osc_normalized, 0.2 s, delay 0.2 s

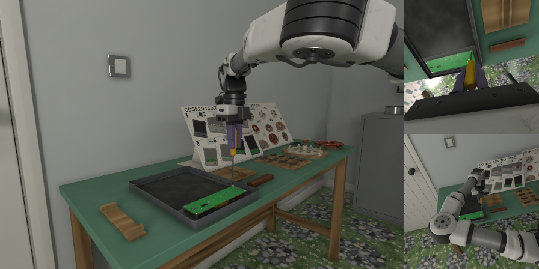R 686 -67 160, 0 0 -100, -45 -89 0, 19. Base. Camera 529 595 299, 36 -92 -16, -93 -37 -2

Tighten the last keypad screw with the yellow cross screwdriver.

[0.010, 0.005, -0.001, 0.007, -0.004, -0.715, 0.83, 0.000, 0.000, 0.000]
